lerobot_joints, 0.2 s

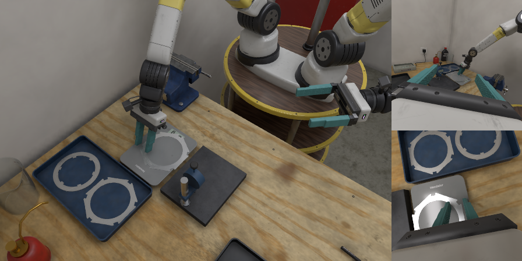R joints 12 37 12 104 140 -24 29, 689 -188 33, 34 0 -94, 0 -100 0, 36. L joints 55 9 -1 147 75 85 13, 419 202 257, 68 -73 -7, -73 -68 -7, 110. Camera 1057 334 873, -49 -40 -78, -63 78 0
{"right_j1.pos": 12.0, "right_j2.pos": 37.2, "right_j3.pos": 12.4, "right_j4.pos": 103.5, "right_j5.pos": 140.4, "right_j6.pos": -23.8, "right_j7.pos": 29.4, "right_grip.pos": 33, "left_j1.pos": 54.6, "left_j2.pos": 9.2, "left_j3.pos": -0.6, "left_j4.pos": 146.8, "left_j5.pos": 75.2, "left_j6.pos": 85.0, "left_j7.pos": 13.0, "left_grip.pos": 100}

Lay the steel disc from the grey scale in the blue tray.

{"right_j1.pos": 12.3, "right_j2.pos": 37.1, "right_j3.pos": 12.5, "right_j4.pos": 103.5, "right_j5.pos": 140.4, "right_j6.pos": -23.8, "right_j7.pos": 29.2, "right_grip.pos": 33, "left_j1.pos": 54.6, "left_j2.pos": 9.2, "left_j3.pos": -0.6, "left_j4.pos": 146.8, "left_j5.pos": 75.2, "left_j6.pos": 85.0, "left_j7.pos": 13.0, "left_grip.pos": 100}
